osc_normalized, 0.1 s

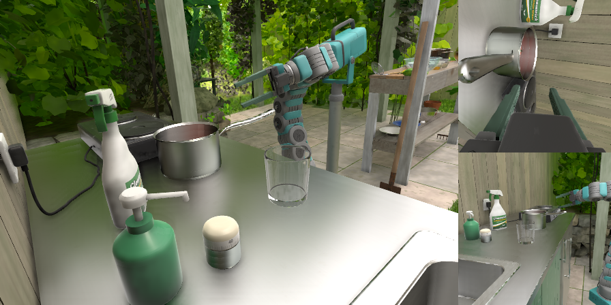R 334 -229 1091, 31 -91 -27, 9 -26 96, 52. Camera 1133 -195 1222, -93 -10 -36, -8 99 -8

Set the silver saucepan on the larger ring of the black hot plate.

[0.001, 0.003, -0.058, -0.013, -0.010, 0.000, -0.29]
